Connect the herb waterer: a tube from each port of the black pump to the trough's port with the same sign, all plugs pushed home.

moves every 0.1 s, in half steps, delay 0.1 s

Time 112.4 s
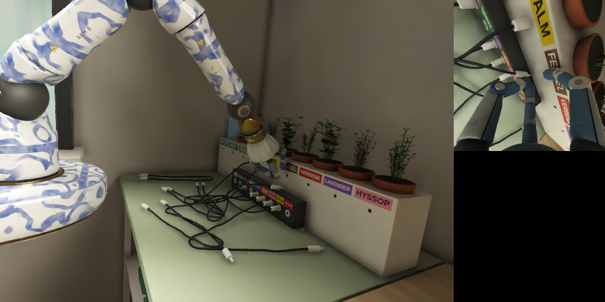C510 R541550438550577540584468457017t500493646i531518647m495505645e457448381

hold
R498498500t500496500
Rm498501500
R498498498
R495496497500502502500
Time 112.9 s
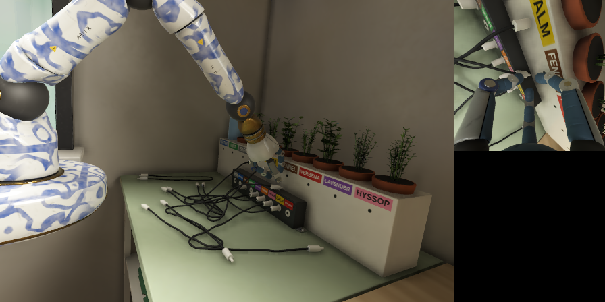C510 R541550438550577540584468457024t500480647i518510647m483510647e456448381

R485492495497504504500
R476490497496512507500
R473492503496526511500
R474492509497540514500
R481494514500546510500
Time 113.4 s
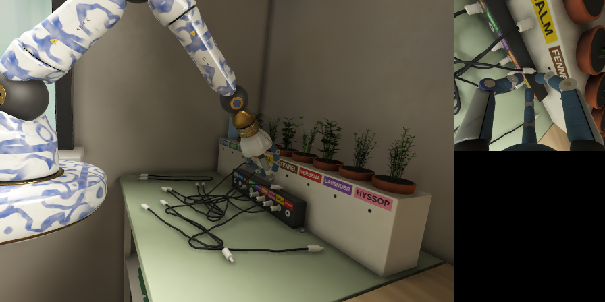C510 R535548438549581531579472446024t500480647i518510647m483510647e451443389

R485498515501548506500
R489504516501548504500
R490506518502546500500
R494516517500540498500
R497524516499532496500
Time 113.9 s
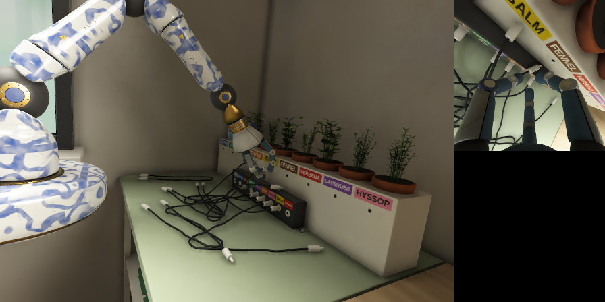C510 R532548441555583510550477417024t500480647i518510647m483510647e440441418

R502524511497518495500
R505518503496508497500
R504512499
hold
hold
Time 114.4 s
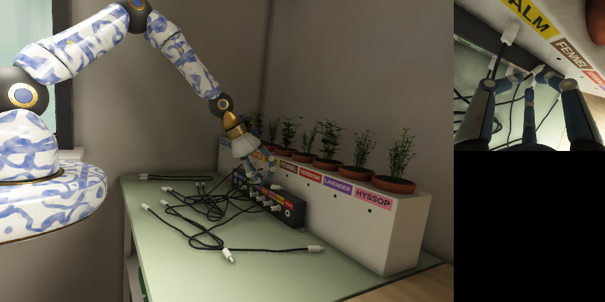C510 R533552443558581502539474412024t500480647i518510647m483510647e437447432

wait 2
R506504501
R512508500
R518516500
R520518500
R515518499
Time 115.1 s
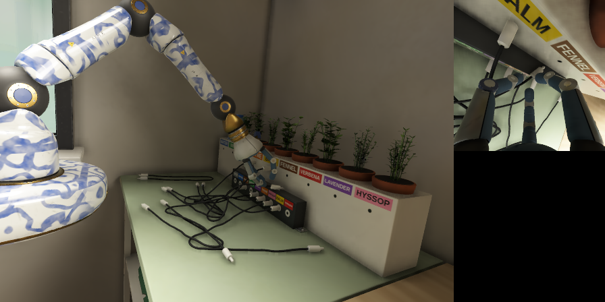C510 R535554443558581502539474412024t500480647i518510647m483510647e439450432

R506512499
R502506498
hold
hold
hold
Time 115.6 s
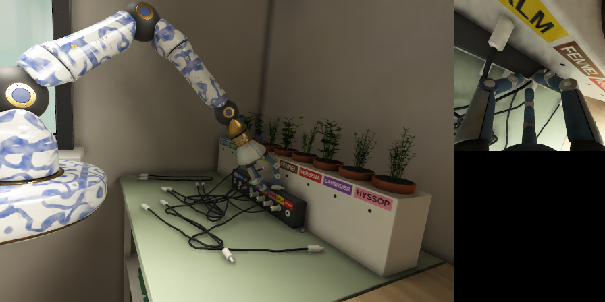C510 R538557443558581502539474412024t500480647i518510647m483510647e441452432

Rt500516498i513508500m515492496
hold
Rt500512498
hold
Rm506495497
hold
